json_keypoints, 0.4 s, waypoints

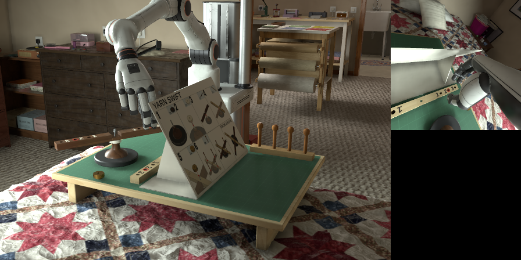R 815 153 946, -10 5 -99, 72 69 -4, 47, tips 21 33 176, 33 101 178, 9 101 178, -14 57 94, -30 56 84. Base. Camera 1986 886 1348, -86 -41 -30, -43 90 0
{"arm": {"points": [826.8, 146.9, 1065.0, 791.0, 129.3, 947.0, 839.4, 175.9, 944.5], "thumb": [21.3, 32.6, 176.1], "index": [33.3, 101.0, 178.5], "middle": [9.1, 101.2, 177.7], "ring": [-13.8, 57.2, 93.8], "little": [-29.9, 55.6, 84.4]}, "base": [0.0, 0.0, 0.000]}

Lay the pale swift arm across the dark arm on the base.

{"arm": {"points": [797.9, 159.8, 1022.6, 781.3, 129.3, 902.9, 802.2, 193.4, 902.7], "thumb": [21.4, 32.2, 176.2], "middle": [9.1, 101.4, 177.7], "ring": [-13.9, 57.6, 93.5], "little": [-29.5, 55.6, 84.4]}}
